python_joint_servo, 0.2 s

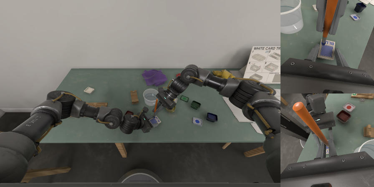R joints 72 30 -81 89 -70 22 29, 473 -90 96, -34 58 -74, 86 51 0, 10. L joints 65 17 -112 108 -4 -41 -101, 451 -84 22, 40 -68 -62, -86 -50 0, 51. Torso joints 767. Base. Head 0 48. Camera 129 0 641, 67 0 -74, 0 -100 0
right.servo_j([1.257, 0.524, -1.413, 1.554, -1.223, 0.389, 0.499])
right.gripper.move(0.010)
left.servo_j([1.140, 0.298, -1.959, 1.886, -0.068, -0.716, -1.769])
left.gripper.move(0.051)
torso.move(0.767)
base.move(0.000, 0.000, 0.000)
head.move(0.000, 0.839)

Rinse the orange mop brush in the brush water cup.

right.servo_j([1.268, 0.570, -1.397, 1.602, -1.240, 0.404, 0.511])
right.gripper.move(0.000)
left.gripper.move(0.042)
